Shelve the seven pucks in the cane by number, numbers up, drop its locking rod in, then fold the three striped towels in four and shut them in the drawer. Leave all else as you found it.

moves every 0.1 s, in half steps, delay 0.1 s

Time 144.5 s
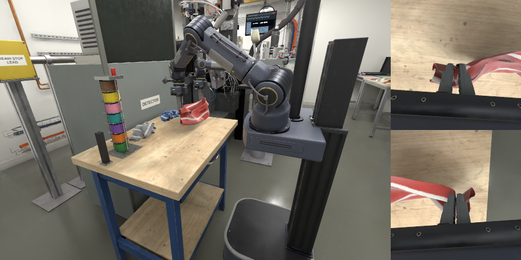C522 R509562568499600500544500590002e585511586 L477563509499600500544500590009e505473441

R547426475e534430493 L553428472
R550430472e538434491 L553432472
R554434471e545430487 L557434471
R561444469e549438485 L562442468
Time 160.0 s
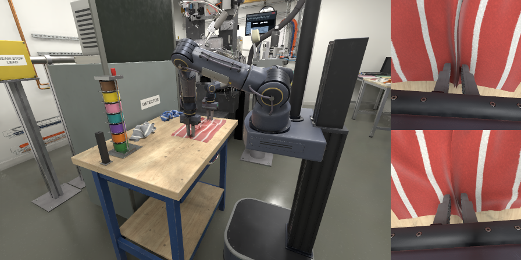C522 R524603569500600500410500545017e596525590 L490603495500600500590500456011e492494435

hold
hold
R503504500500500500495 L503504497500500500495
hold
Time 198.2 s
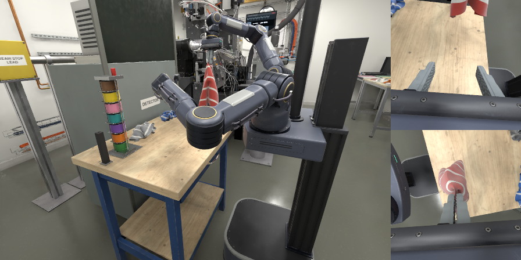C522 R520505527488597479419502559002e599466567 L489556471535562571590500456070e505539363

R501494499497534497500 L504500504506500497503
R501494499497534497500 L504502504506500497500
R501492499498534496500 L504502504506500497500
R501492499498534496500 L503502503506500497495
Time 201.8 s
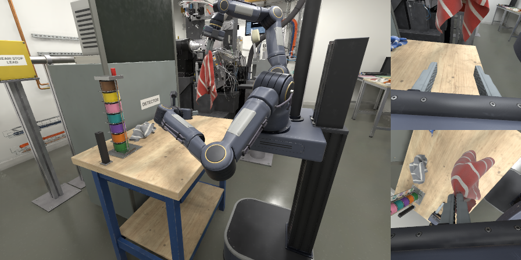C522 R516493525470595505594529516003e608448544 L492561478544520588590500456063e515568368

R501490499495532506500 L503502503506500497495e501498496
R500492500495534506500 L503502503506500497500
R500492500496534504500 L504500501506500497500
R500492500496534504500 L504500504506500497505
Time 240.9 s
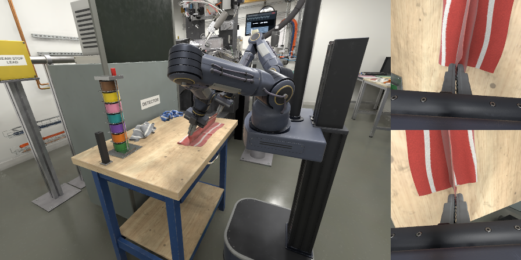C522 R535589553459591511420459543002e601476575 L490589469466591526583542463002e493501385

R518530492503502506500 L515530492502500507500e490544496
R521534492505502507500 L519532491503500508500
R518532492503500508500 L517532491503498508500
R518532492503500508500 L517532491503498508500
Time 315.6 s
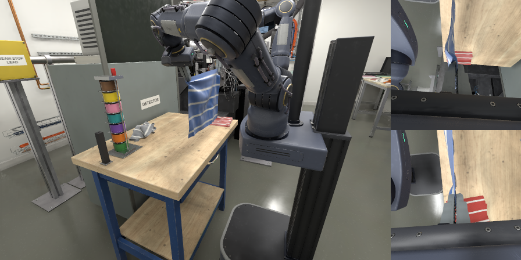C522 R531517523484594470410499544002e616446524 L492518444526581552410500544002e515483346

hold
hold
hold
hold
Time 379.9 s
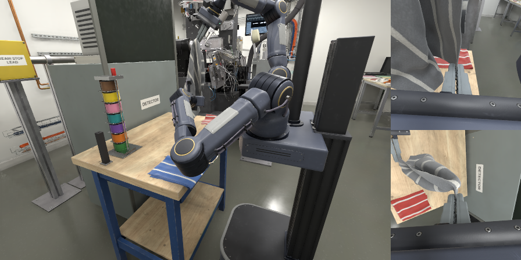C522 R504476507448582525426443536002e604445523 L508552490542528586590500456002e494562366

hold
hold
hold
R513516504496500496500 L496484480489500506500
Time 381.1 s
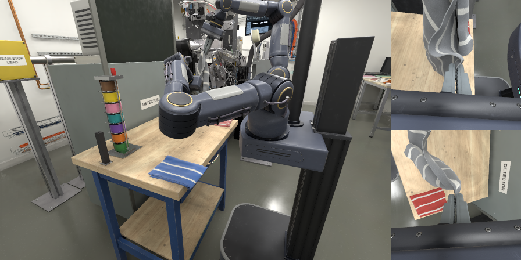C522 R513492512462591514419460542002e611446523 L501538471533565568590500456002e489528358

R527540509490500488500 L487464452471502514500
R527540506490500488500 L488464454471502514500
R527542506490498488500 L487464455471500514500e510432504
R526542505490498488500 L487466452471500514500e512438505
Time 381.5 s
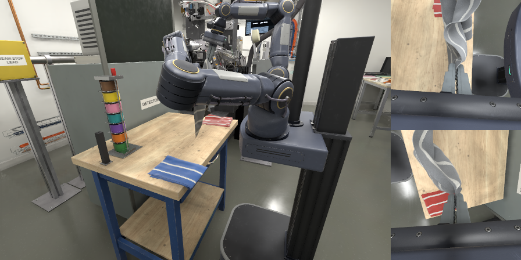C522 R519503513472596506415472544002e613445522 L497529460525583550590500456002e492507357

R526540502488498489500 L487466452471500514500
R527540500487498488500 L487464452472500515500
R528540502488500486500 L488464451472500515500
R527540503490500488500 L488466451471500514500
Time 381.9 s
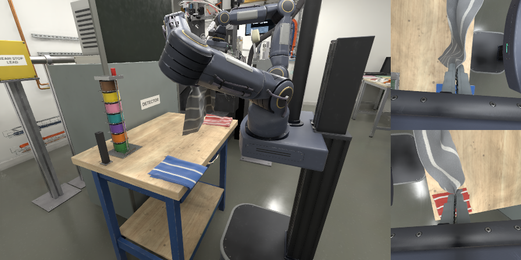C522 R523511514480598498412483545002e613445522 L494523450516593534590501456002e495497358

R526538502488498489500 L488468457472500513500e527440509
R517522499 L495480473482500508500e520460505
hold
L501498499
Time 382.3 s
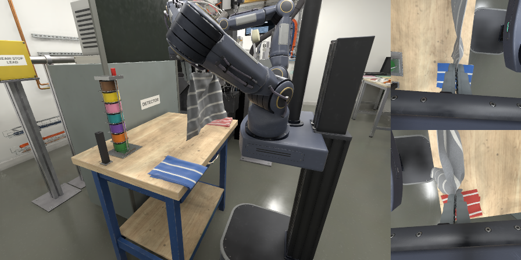C522 R527517514486599491411491545002e613445523 L492517443509598518590500456002e500485359

hold
hold
R503500500
hold
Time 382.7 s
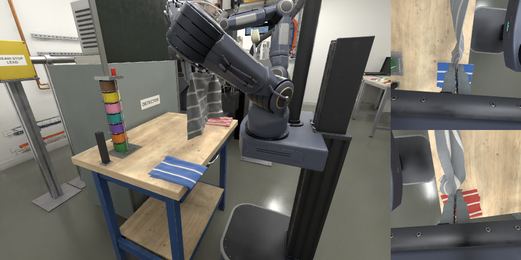C522 R527517514486599491411491545002e613445523 L492517443509598518590500456002e500485359

hold
R493512496486500503500 L502480515502498510500
R483526489473498508500 L501460531504498517500
R480532490466498510500 L499450540502498521500
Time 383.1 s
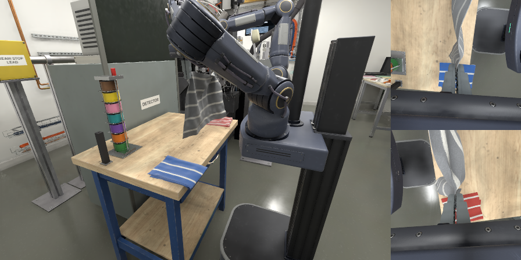C522 R526519513484598485411493546002e613446523 L492515445504598519590504457002e500484360

R481530488468498511500 L497452538502498521500
R481530488468498511500 L499452537502496521500
R480530487468498511500 L500452535504496520500
R478530485468498511500 L499452537505498521500e511468532
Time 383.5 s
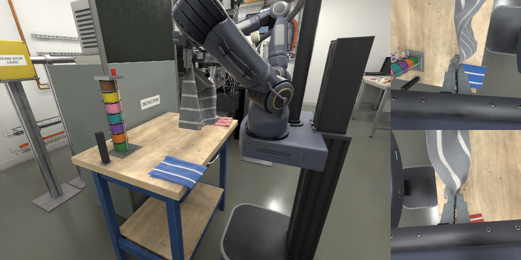C522 R520527510476588458411497545002e607448529 L491503454487597521589520459002e504472369

R478528485468498511500 L499454537502498521500e508470532
R478528483469498513500 L500454535502498521500e513468533
R475528480469500513500 L499452537502498521500e516468533
R475528477469500513500 L497452536504498520500e513474533
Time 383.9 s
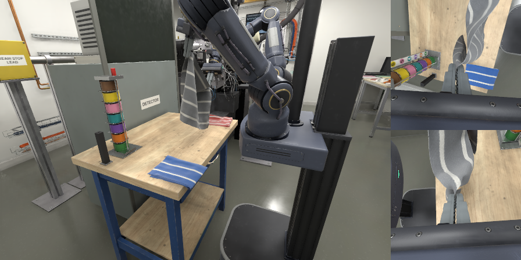C522 R515534506470573439410500544002e601452538 L490493463472594522585534460002e506465376

R472530474468500514500 L499450537504498520500
R471528473470500515500 L497452536504498520500
R470528470470500515500 L497450536505500521500
R472526469470502515500 L497452536505500518500
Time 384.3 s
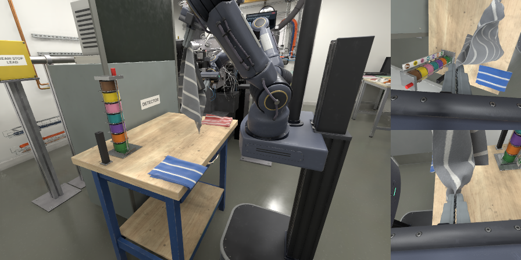C522 R508541501463553424410500544002e593463551 L489482471459588524580547462002e509460384

R470528467470502515500 L497452536505500518500
R469528469470500515500 L496452537504500520500e502490542
R470524470472500515533 L499454534505498518500
R484514482483500509500 L501472520503498511500
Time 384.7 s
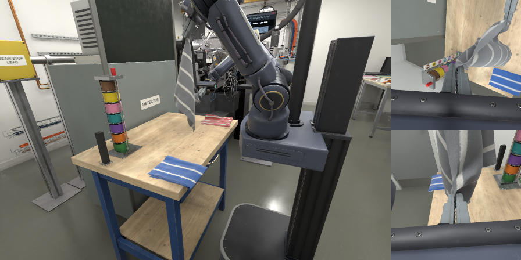C522 R502546495458533415410500544002e587477561 L488473478449582526573557464002e510458391

L502488504
hold
hold
hold
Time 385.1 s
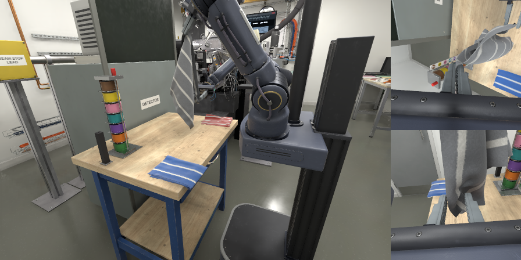C522 R500547493457527414410500544035e585484565 L488471480446580527572560465002e511457394

hold
hold
hold
hold
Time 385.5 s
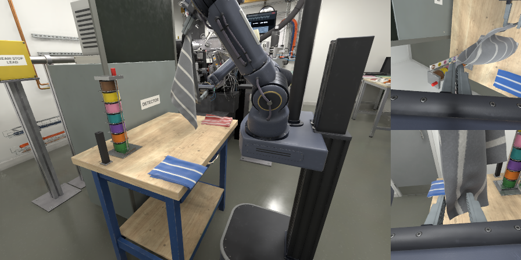C522 R500547493457528414410500544035e585484565 L488471480446580526572560465002e511457394

R503500500
R511504515
R520506535499500501500
R525508544
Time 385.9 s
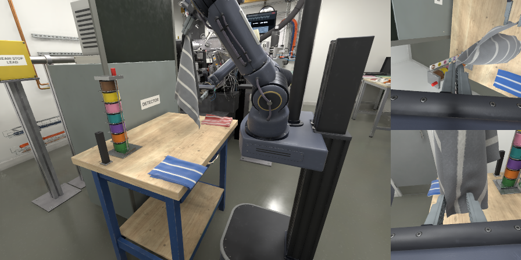C522 R502548496457527414410500544035e585484565 L488471480446580526572560465002e511457394

R525510544499500501500
R522508542497500500500
R523508543
R525508544499500501500
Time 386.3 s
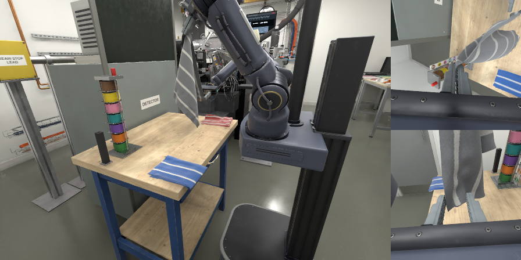C522 R506550506457526413410500544035e591485567 L488471480446580526572560465002e511457394

R523508543499500501500
R523508543
R521506539499500501500
R512504522
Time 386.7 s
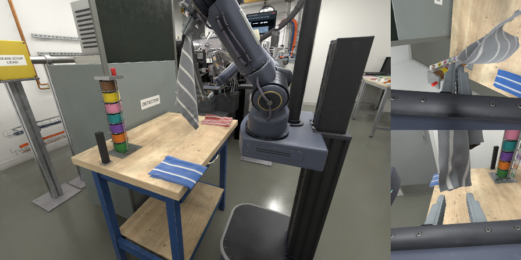C522 R511552516457525413411500545035e596486568 L488471480446580526572560465002e511457394

hold
hold
R503498497
hold
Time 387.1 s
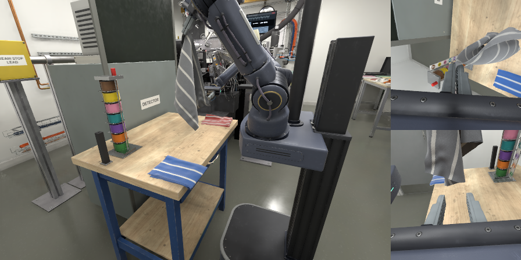C522 R512552518457524413410500545035e597487569 L488471480446580526572560465002e511457394

hold
R501498496 L501498496
R500498494 L501498493
hold
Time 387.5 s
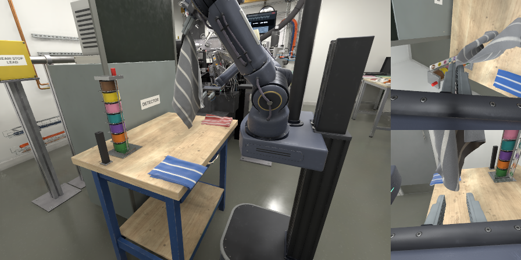C522 R512552518457524413410500545035e597487569 L488471480446580526572560465002e511457393

hold
hold
hold
hold
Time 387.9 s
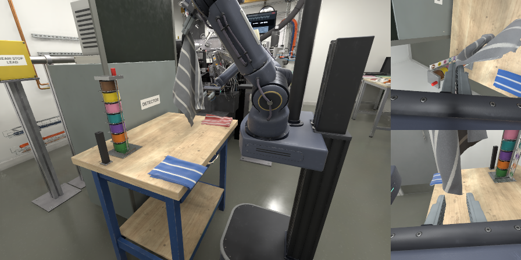C522 R512552518457524413410500545035e597487569 L488471480446580526572560465002e511457393

hold
hold
hold
hold
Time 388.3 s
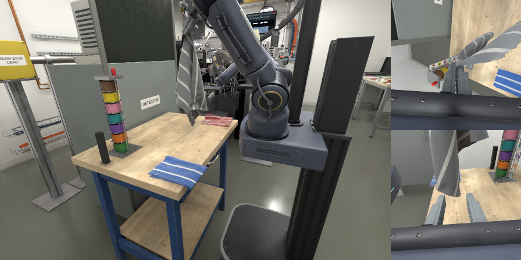C522 R512552518457524413410500545035e597487569 L488471480446580526572560465002e511457393

hold
hold
hold
hold
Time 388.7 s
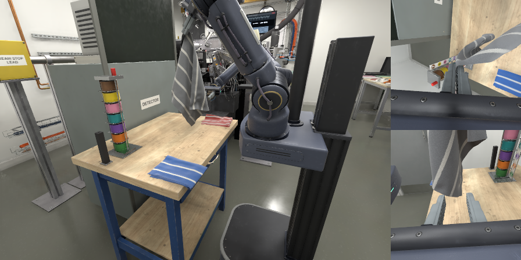C522 R512552518457524413410500545035e597487569 L488471480446580526572560465002e511457393

hold
hold
hold
hold
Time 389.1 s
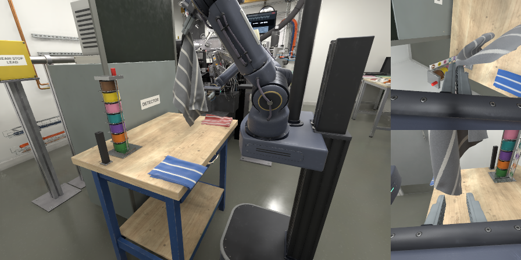C522 R512552518457524413410500545035e597487569 L488471480446580526572560465002e511457393

hold
hold
hold
hold
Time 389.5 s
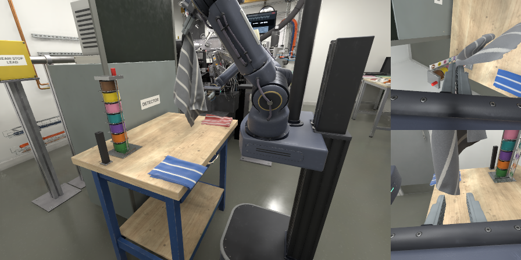C522 R512552518457524413410500545035e597487569 L488471480446580526572560465002e511457393

hold
hold
hold
hold
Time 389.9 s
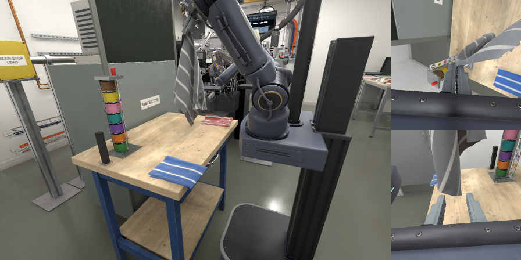C522 R512552518457524413410500545035e597487569 L488471480446580526572560465002e511457393

hold
hold
hold
hold
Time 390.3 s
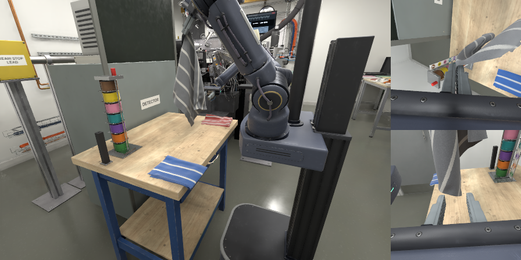C522 R512552518457524413410500545035e597487569 L488471480446580526572560465002e511457393

hold
hold
hold
hold
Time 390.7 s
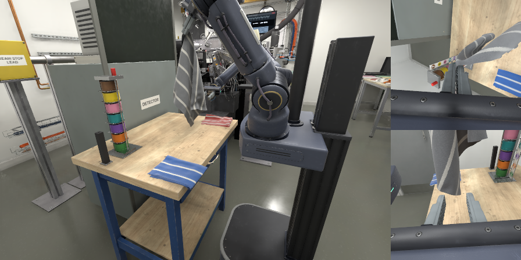C522 R512552518457524413410500545035e597487569 L488471480446580526572560465002e511457393

hold
hold
hold
hold
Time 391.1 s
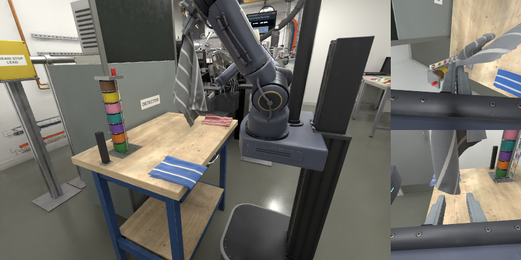C522 R512552518457524413410500545035e597487569 L488471480446580526572560465002e511457393

hold
hold
hold
hold
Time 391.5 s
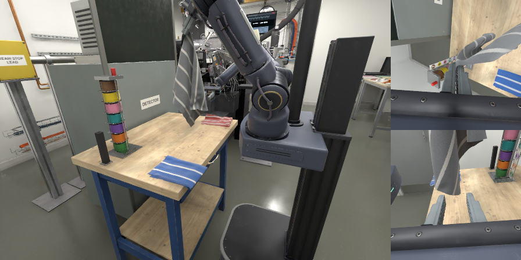C522 R512552518457524413410500545035e597487569 L488471480446580526572560465002e511457393

hold
hold
hold
hold
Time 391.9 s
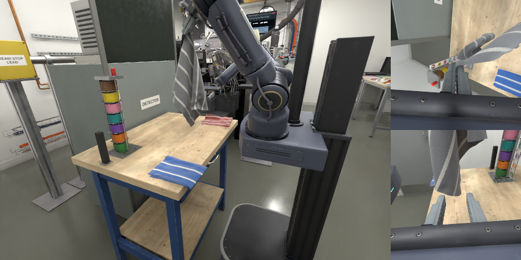C522 R512552518457524413410500545035e597487569 L488471480446580526572560465002e511457393

hold
hold
hold
hold
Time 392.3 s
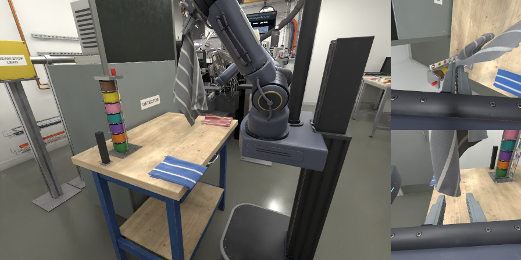C522 R512552518457524413410500545035e597487569 L488471480446580526572560465002e511457393

hold
hold
hold
hold
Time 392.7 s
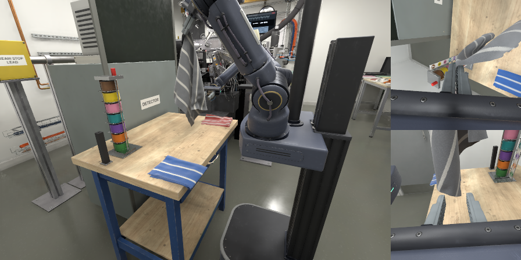C522 R512552518457524413410500545035e597487569 L488471480446580526572560465002e511457393

hold
hold
hold
hold
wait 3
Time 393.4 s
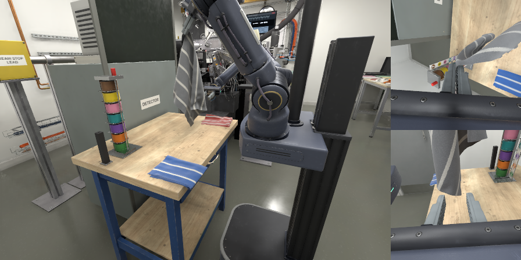C522 R512552518457524413410500545035e597487569 L488471480446580526572560465002e511457393

hold
hold
hold
hold
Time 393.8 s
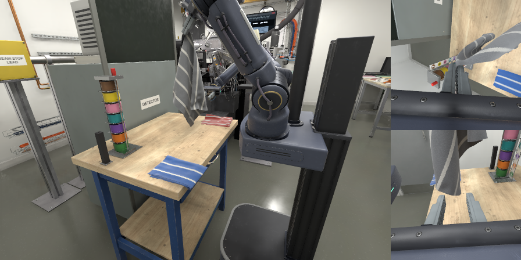C522 R512552518457524413410500545035e597487569 L488471480446580526572560465002e511457393

hold
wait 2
R499500486503512497500 L494500500499492501500
R500500473505524494500 L486502501500484503500e506492517
R502500472507530493500 L486504501501480501500e513488515
